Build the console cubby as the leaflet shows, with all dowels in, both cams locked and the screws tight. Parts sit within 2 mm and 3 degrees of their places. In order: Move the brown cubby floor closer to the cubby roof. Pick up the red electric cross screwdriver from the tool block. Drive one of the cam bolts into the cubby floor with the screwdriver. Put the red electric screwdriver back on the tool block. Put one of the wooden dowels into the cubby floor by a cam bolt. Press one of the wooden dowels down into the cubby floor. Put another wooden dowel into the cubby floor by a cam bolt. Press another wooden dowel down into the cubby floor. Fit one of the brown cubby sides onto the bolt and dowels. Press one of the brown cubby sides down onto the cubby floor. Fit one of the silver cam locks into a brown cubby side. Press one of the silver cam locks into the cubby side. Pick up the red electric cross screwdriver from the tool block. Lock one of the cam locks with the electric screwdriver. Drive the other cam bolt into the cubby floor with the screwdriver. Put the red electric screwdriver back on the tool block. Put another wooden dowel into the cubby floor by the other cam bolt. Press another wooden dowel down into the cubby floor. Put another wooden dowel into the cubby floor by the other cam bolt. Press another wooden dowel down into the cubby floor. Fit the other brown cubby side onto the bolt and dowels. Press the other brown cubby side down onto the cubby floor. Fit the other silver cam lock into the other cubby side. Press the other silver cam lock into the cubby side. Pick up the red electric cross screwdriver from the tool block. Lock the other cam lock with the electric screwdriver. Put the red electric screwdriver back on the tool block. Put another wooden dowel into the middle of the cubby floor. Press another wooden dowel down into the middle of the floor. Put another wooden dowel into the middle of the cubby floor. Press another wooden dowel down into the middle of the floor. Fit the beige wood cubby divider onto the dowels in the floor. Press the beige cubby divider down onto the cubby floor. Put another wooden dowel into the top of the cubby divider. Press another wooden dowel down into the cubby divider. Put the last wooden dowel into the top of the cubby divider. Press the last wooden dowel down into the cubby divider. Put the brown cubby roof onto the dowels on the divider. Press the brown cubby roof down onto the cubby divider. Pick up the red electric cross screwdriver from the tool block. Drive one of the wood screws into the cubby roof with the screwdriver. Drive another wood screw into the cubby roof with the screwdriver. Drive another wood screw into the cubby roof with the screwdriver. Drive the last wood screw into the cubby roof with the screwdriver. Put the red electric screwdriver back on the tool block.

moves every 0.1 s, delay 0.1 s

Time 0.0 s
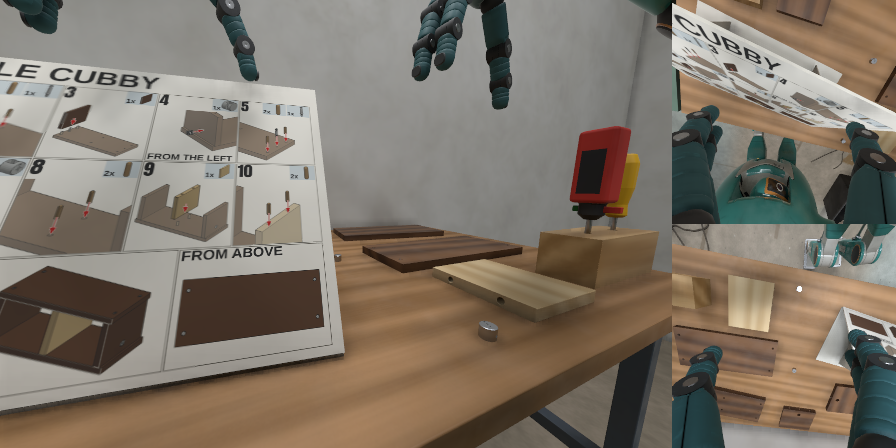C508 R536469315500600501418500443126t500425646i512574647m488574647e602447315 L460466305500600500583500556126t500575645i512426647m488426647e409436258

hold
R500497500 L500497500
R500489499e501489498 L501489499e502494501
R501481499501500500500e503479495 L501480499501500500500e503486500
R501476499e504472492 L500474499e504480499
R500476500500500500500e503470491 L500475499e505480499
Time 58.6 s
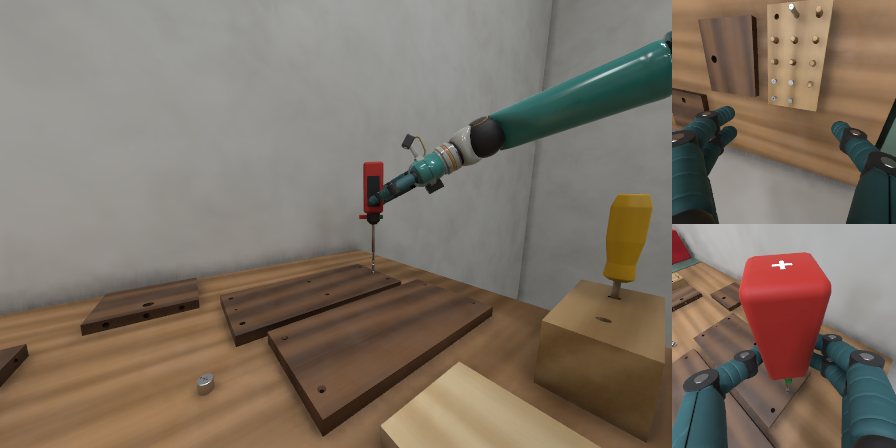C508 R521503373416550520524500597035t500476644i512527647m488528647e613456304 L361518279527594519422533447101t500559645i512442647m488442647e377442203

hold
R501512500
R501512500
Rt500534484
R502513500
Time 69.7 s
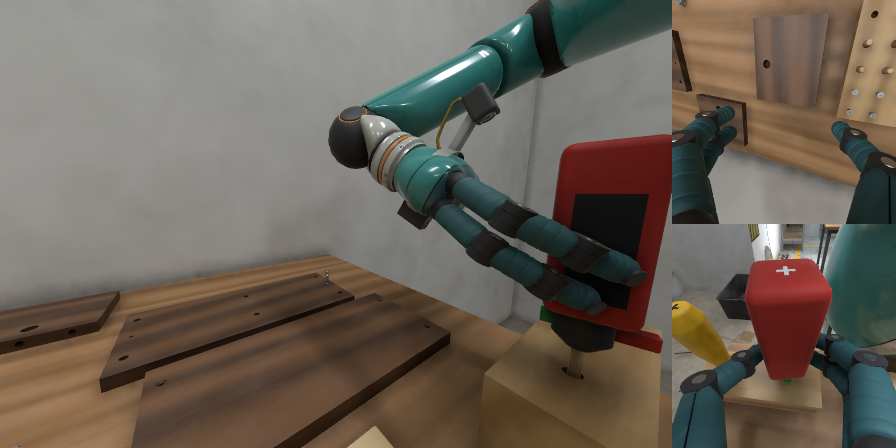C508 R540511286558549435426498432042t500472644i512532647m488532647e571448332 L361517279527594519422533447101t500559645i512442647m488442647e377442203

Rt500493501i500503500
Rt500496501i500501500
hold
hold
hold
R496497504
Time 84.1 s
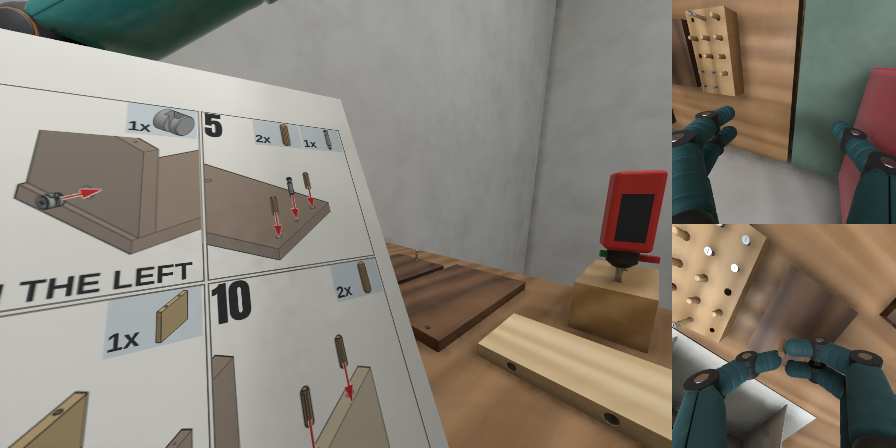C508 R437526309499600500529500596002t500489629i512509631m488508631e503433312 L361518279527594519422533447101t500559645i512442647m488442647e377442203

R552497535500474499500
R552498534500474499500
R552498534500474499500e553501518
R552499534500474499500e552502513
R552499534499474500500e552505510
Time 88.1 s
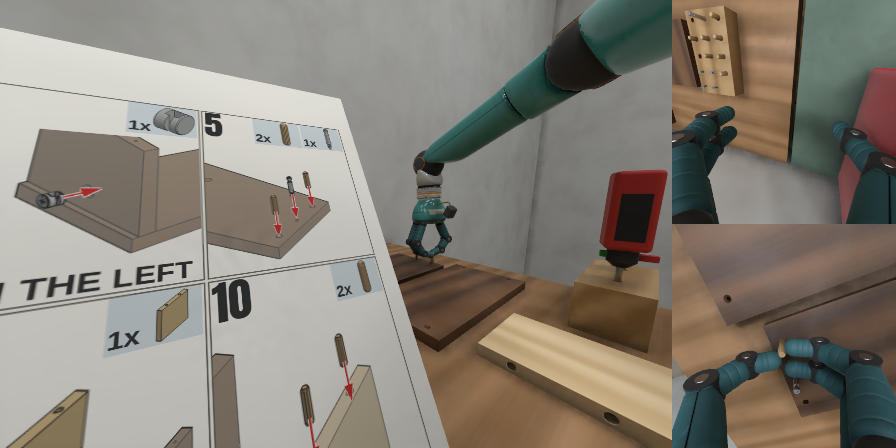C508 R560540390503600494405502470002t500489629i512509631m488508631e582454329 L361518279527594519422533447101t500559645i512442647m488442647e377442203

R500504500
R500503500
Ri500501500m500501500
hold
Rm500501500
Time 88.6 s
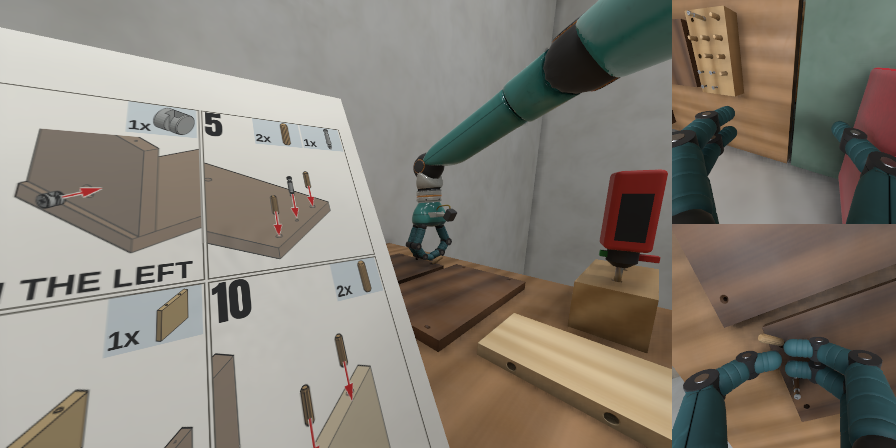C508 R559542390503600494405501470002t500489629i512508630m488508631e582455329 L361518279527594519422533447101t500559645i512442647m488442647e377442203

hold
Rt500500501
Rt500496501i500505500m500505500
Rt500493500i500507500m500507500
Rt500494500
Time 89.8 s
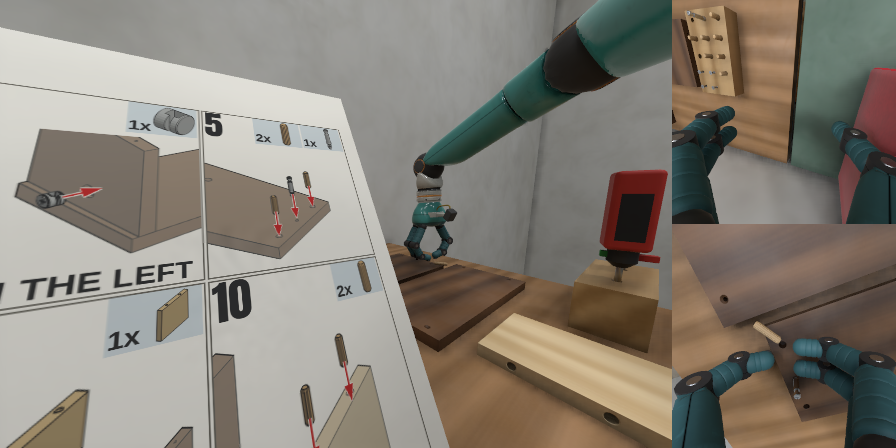C508 R560542390503600494405501470017t500482630i512516631m488516631e582455329 L361518279527594519422533447101t500559645i512442647m488442647e377442203

R500483500500494501500
R501482499500487501500
R503481498500480501500
R506480496500474502500
R509482494501472503500
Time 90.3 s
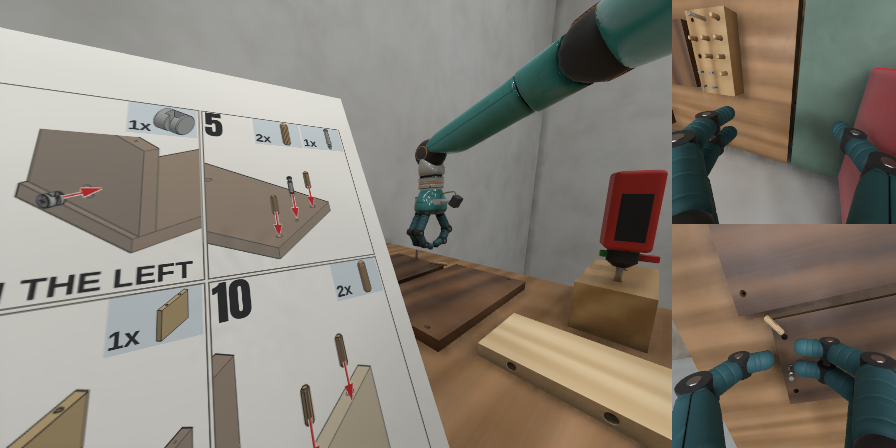C508 R560533389503600495412500453017t500482630i512517631m488516631e586452326 L361518279527594519422533447101t500559645i512442647m488442647e377442203

R512485493501471502500
R512492493501471501500
R511501494501473501500
R507511496501478501500
R503516498500485501500e501501499
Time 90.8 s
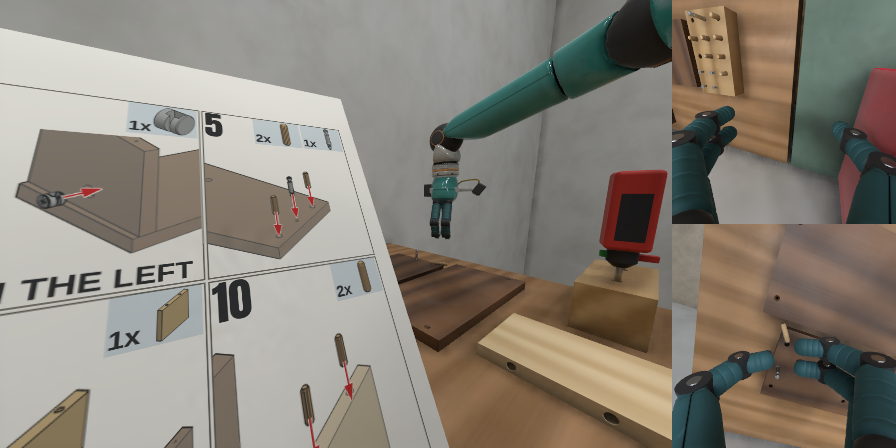C508 R566527386501600499449500414017t500482630i512517631m488516631e595451321 L361518279527594519422533447101t500559645i512442647m488442647e377442203

R501516499500492501500e497499502
R500513500e497501503
R500508500
hold
R500500500
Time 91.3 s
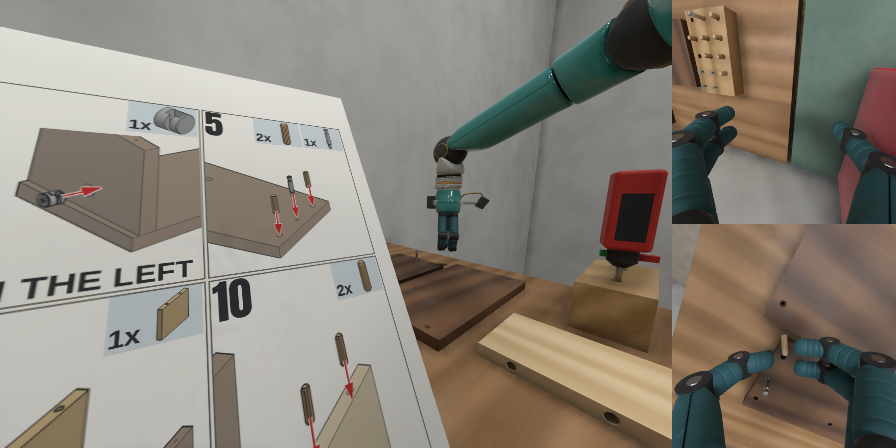C508 R567534385500600500462500408017t500482630i512517631m488516631e594451321 L361518279527594519422533447101t500559645i512442647m488442647e377442203

hold
R500501500
R500505500
R500509499
R501512499
R501514499
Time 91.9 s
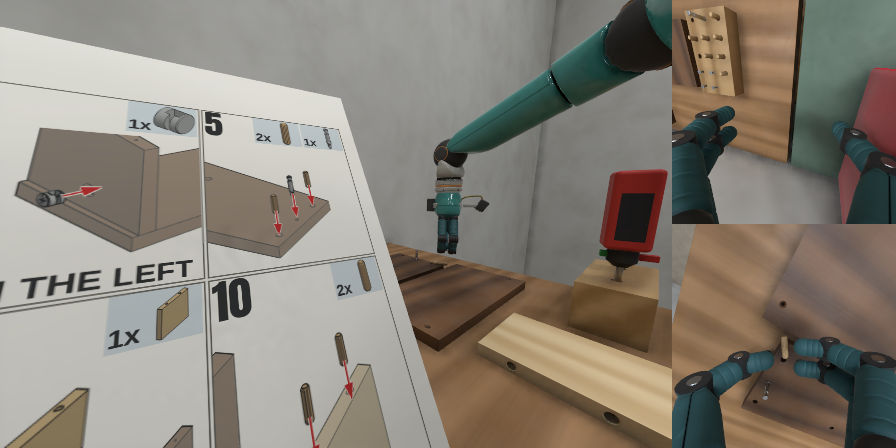C508 R567536385500600500462500408017t500482630i512517631m488516631e594452321 L361518279527594519422533447101t500559645i512442647m488442647e377442203

R500513500
R500511500
R500508500
R500506500
R500504500
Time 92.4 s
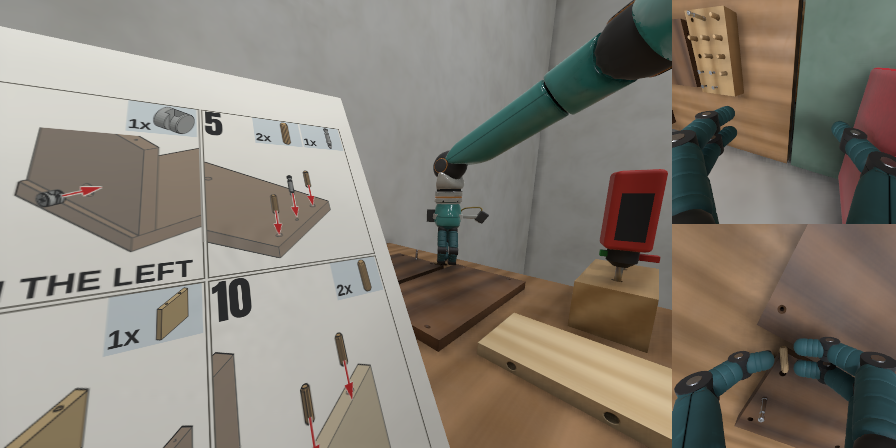C508 R567543385500600500462500408017t500482630i512517631m488516631e593453323 L361518279527594519422533447101t500559645i512442647m488442647e377442203

R500503500500499500500
R500503500
R500502500
R500501500
Rt500504500i500496500m500496500
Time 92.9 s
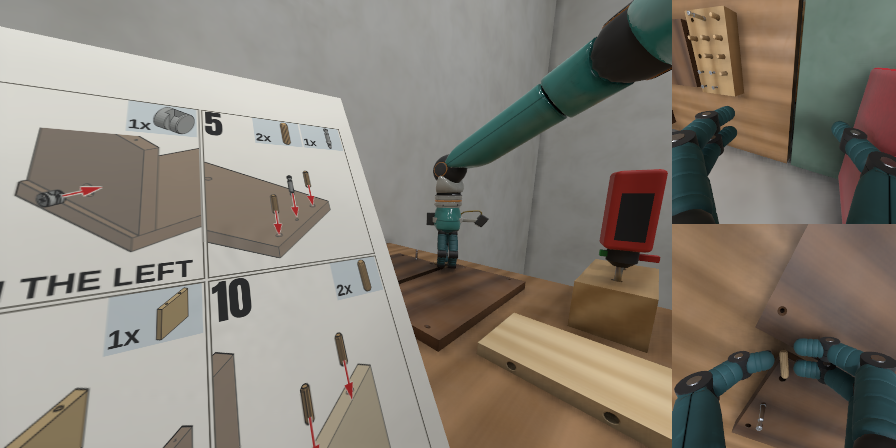C508 R567544385500600500462500407017t500482630i512517631m488516631e592454323 L361518279527594519422533447101t500559645i512442647m488442647e377442203

Rt500505500i500495500m500495500
Rt500505500i500495500m500495500
Rt500504500i500495500m500495500
Rt500503500i500495500m500495500
Rt500503500i500495500m500495500
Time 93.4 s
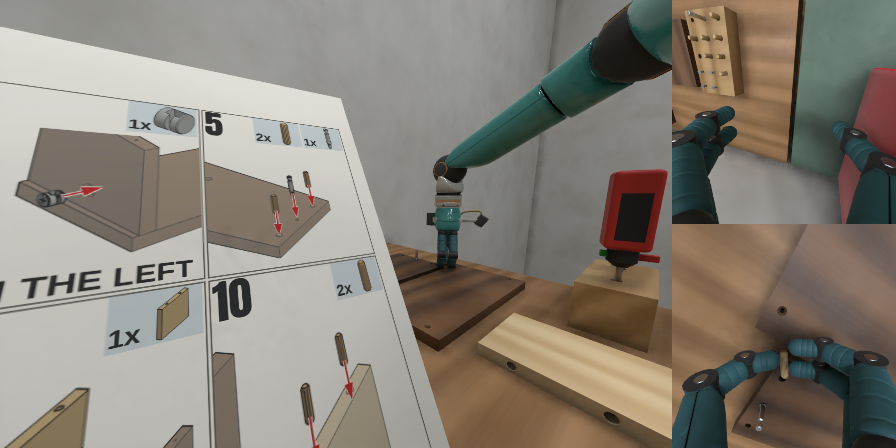C508 R567544385500600500462500407006t500488630i512512631m488511630e592454323 L361518279527594519422533447101t500559645i512442647m488442647e377442203

Rt500504500i500495500m500495500
Rt500499500i500498500m500500501
Rt500501498i500500499m500499499
R500501500t500502497i500499498m500498498
hold
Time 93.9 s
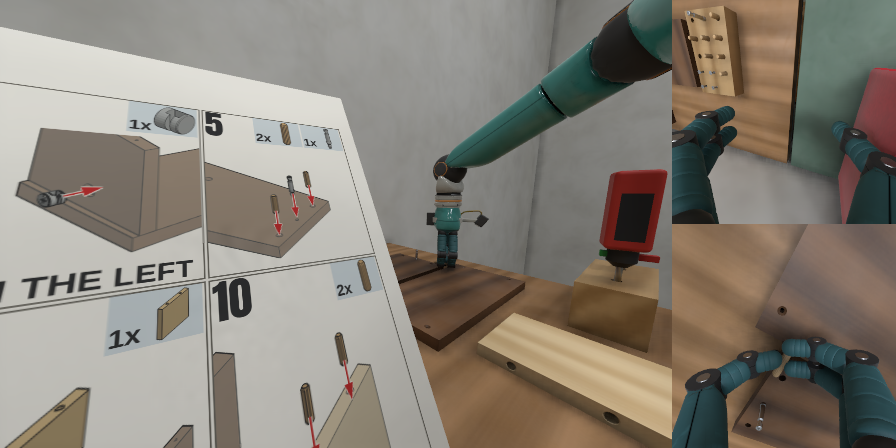C508 R567544385500600500462500407000t500489630i512507631m488507631e592454323 L361518279527594519422533447101t500559645i512442647m488442647e377442203

Rt500503499i500498499m500497499
hold
Ri500499500
R500498500
R500496500
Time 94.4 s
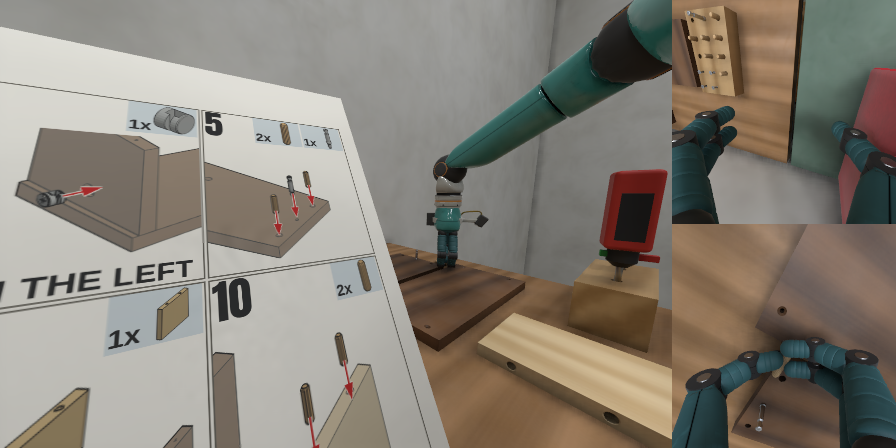C508 R567544385500600500462500407000t500491629i512505629m488507630e592454323 L361518279527594519422533447101t500559645i512442647m488442647e377442203

R500494500
R500493500
R500492500
R500491500
R500491500
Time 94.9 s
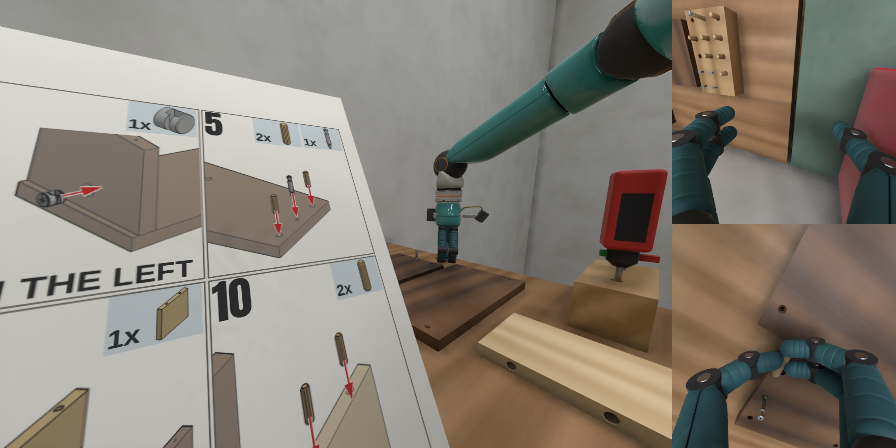C508 R567541385500600500462500407000t500491629i512505629m488507631e594453322 L361518279527594519422533447101t500559645i512442647m488442647e377442203

R500491501
R500491501
R500492500
R500494500
R500495500
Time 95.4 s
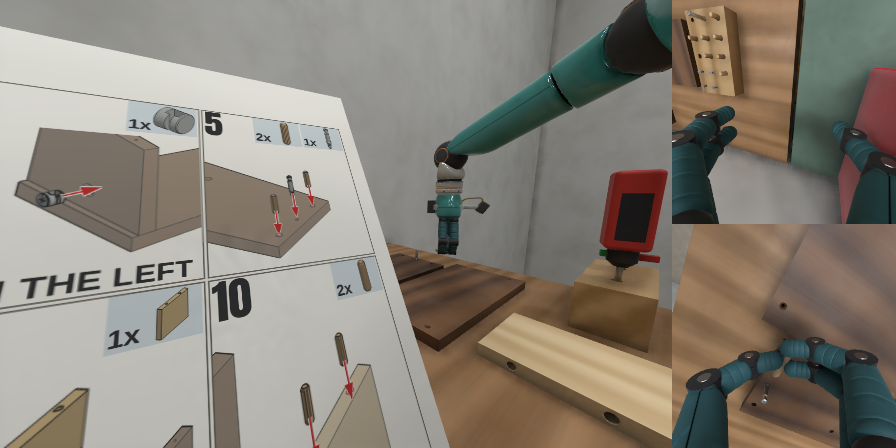C508 R567536385500600500463500407000t500491629i512505629m488507631e595452321 L361518279527594519422533447101t500559645i512442647m488442647e377442203

hold
hold
hold
R500493500 L498500503501503500500
R499484500t500502499m500496498 L496500508503507501500
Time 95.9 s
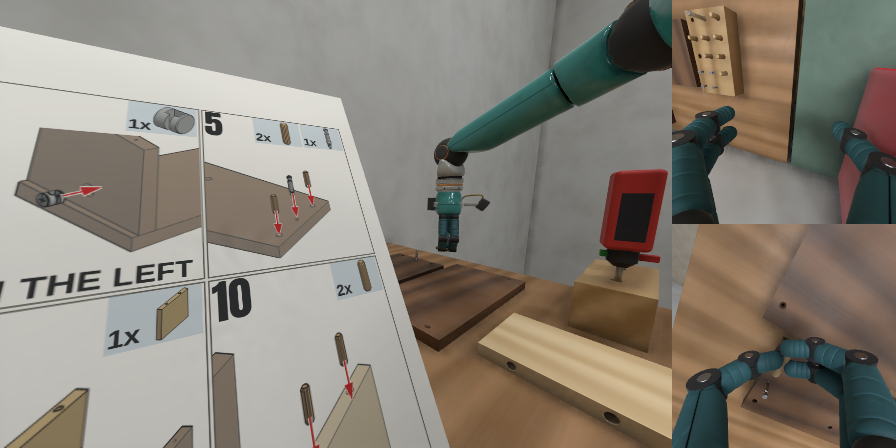C508 R567535385500600500462500407000t500491629i512505629m488507631e595452321 L361518279527594519422533447101t500559645i512442647m488442647e377442203

R494473497500495502500 L494500515506513503500
R486466493499489505500 L494499522509518504500
R472466485499484508500 L501499527511522505500
R459471478499481509500 L510499529513524506500
R452478473500480509500 L518499528513525506500
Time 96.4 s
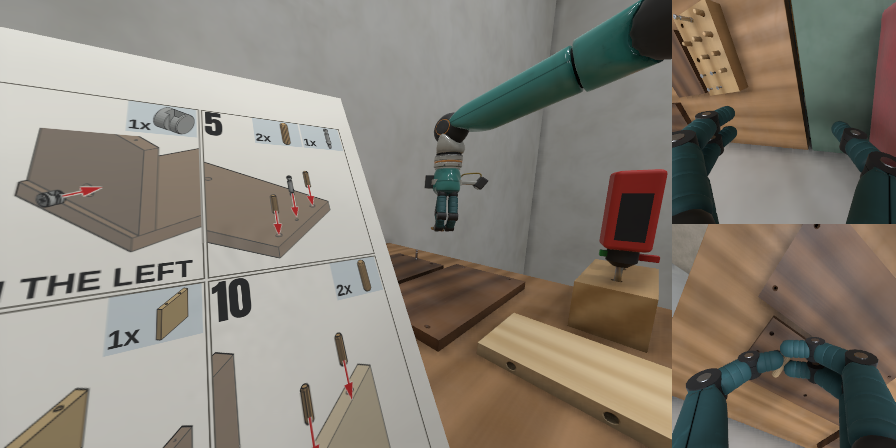C508 R560521381493600499477498403000t500491629i512505629m488507631e599450317 L360517288528593523409533475101t500559645i512442647m488442647e377446210

R449485471501480510500 L524499524513526507500
R448490471501480510500e497494500 L528499521514526508500
R448493471502480510500 L529498518514525508500
R447495471503480510500 L531498515513524508500
R449498471503481510500 L531498513513523509500
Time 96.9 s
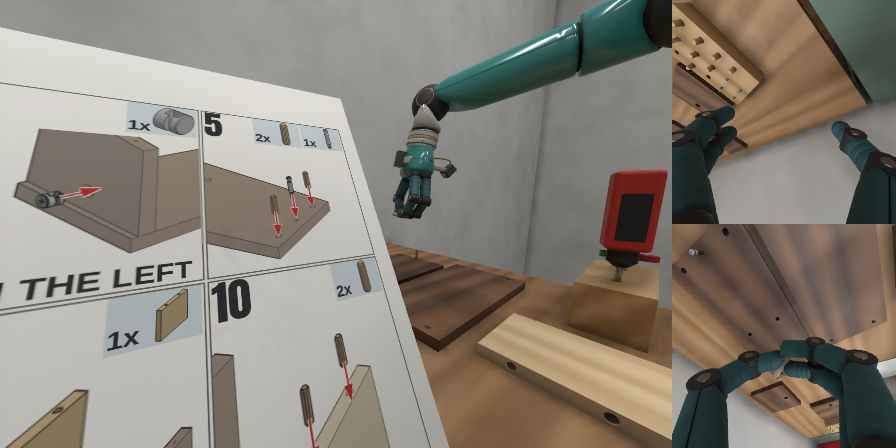C508 R532512366477597497515500401000t500491629i512505629m488507631e598447317 L373517302529590533406520528101t500559645i512442647m488442647e377448212

R452498473503483510500 L529498512512522508500
R458499476503485509500 L526499510510519507500e501498501
R469500483502489507500 L519500506508513505500
R481500490502493504500e494496503 L512499503505508503500
R491500495501497502500 L505499501502504502500
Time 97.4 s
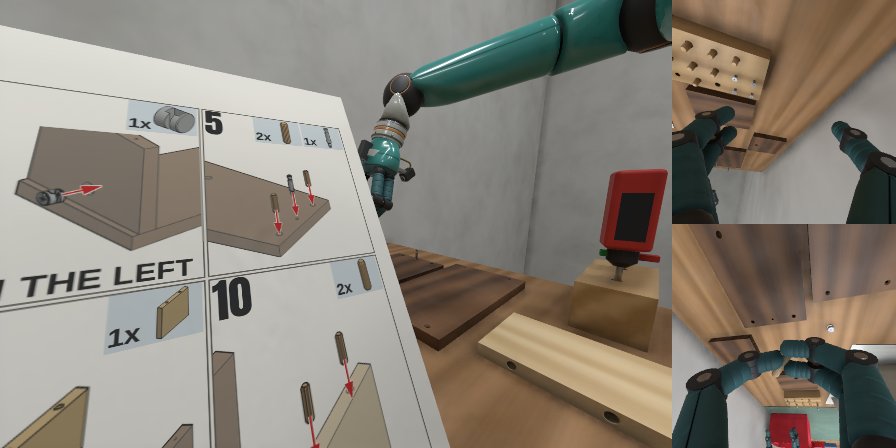C508 R508511352463593493543511410000t500491629i512505629m488507631e593446320 L388516307530587540422499563101t500559645i512442647m488442647e377447211

hold
hold
hold
L500500500
B500499500
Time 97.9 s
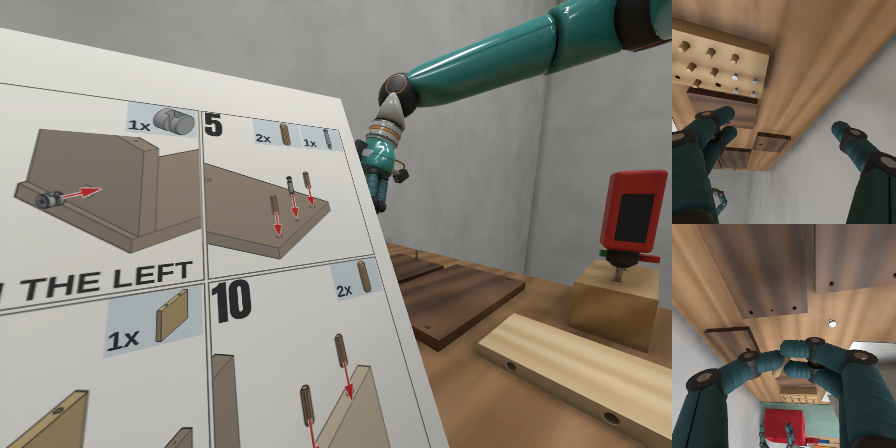C508 R505511351462592493545512412000t500491629i512505629m488507631e592446321 L389516308530586540424496565101t500559645i512442647m488442647e377447211

B500496500
B500492500
B500489500
Rt500502500i500499500m500495497 B500486500
B500483500
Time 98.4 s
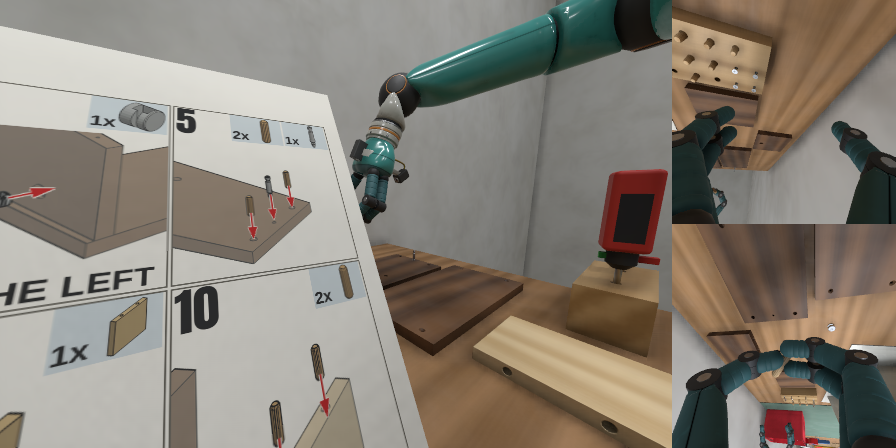C508 R505511351462592493545512412000t500491629i512505629m488507631e591446320 L389516308530586540424496565101t500559645i512442647m488442647e377447211

B500480500
B500477501
B500475501
B500473500
B500471500
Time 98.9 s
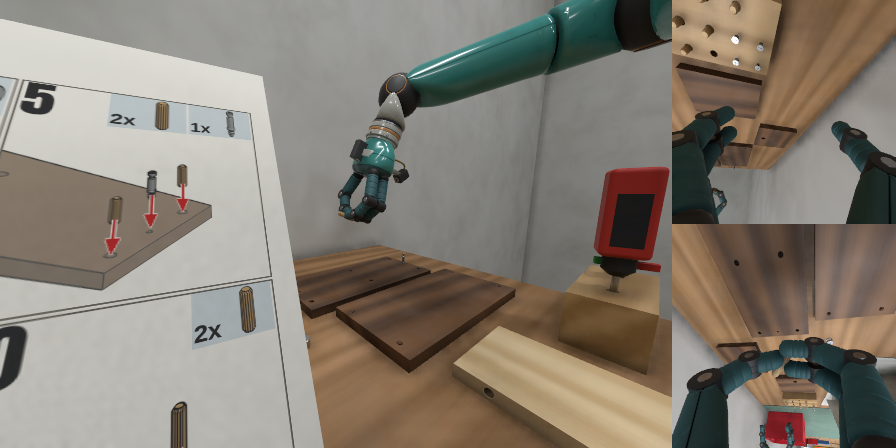C508 R505511351462592493545512412000t500491630i512504629m488507631e591446320 L389516308530586540424496565101t500559645i512442647m488442647e376447211

B500468500
B501466500
B501465501
B500464501
B500463500
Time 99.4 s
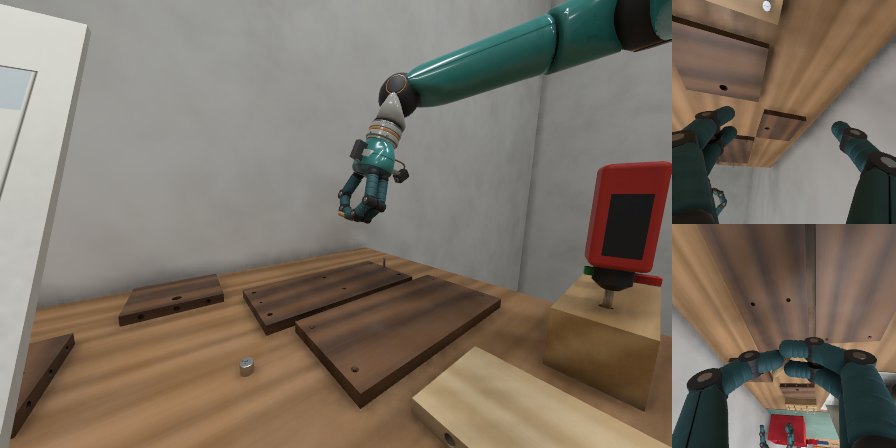C508 R505511351462592493545512412000t500491630i512504629m488507631e591446319 L389516308530586540424496565101t500559645i512442647m488442647e375447210

B500462500
B500462501
B500461501
B500461500
B500462500
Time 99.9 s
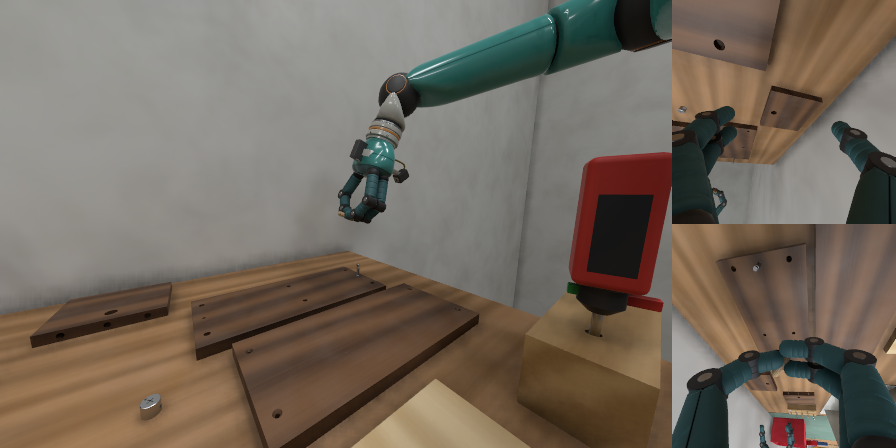C508 R505511351462592493545512412000t500491630i512504629m488507631e590446319 L389516308530586540424496565101t500559645i512442647m488442647e375447210

B500462500
B500463501
B500464501
B501465500
B501467500
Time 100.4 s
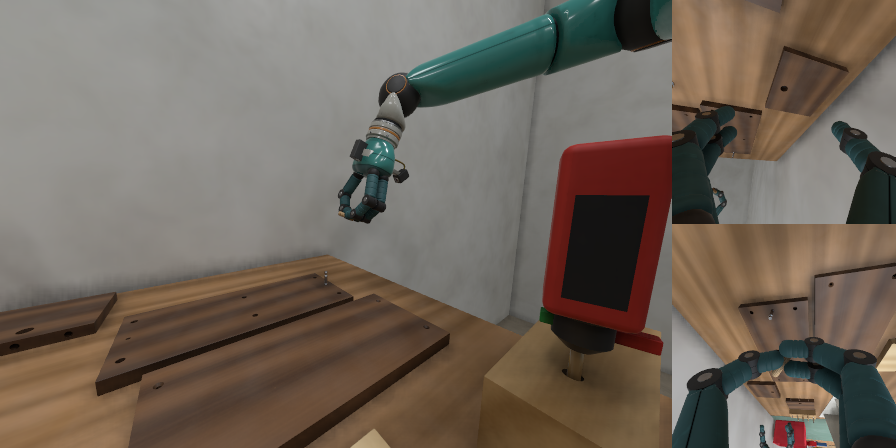C508 R505511351462592493545512412000t500491630i512504629m488507631e590446320 L389516308530586540424496565101t500559645i512442647m488442647e375447210

B500469500
B500471501
B500472501
B500475500
B500478500
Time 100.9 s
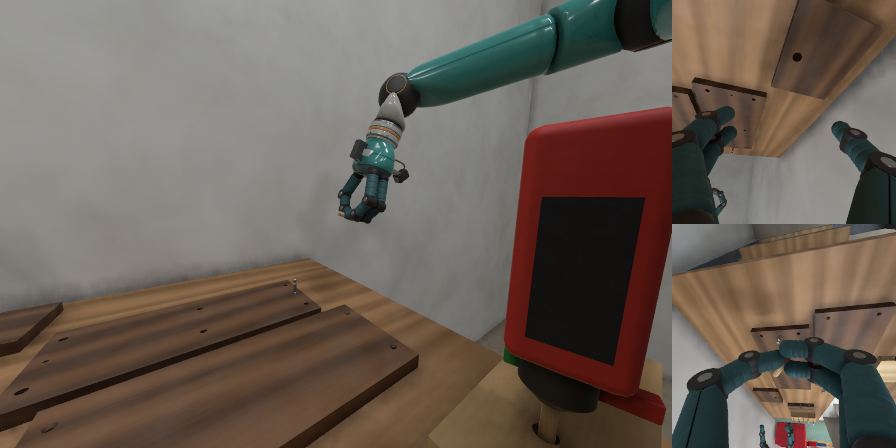C508 R505511351462592493545512412000t500491630i512504629m488507631e591446320 L389516308530586540424496565101t500559645i512442647m488442647e376447211

B500480500
B500483500
B500486500
B500489500
B500492500
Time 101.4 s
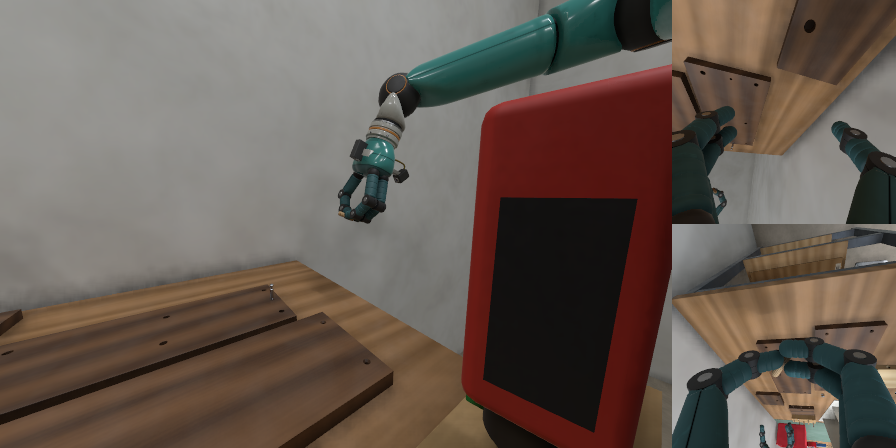C508 R505511351462592493545512412000t500491630i512504629m488507631e591446320 L389516308530586540424496565101t500559645i512442647m488442647e376447211

hold
B500499500
hold
hold
hold
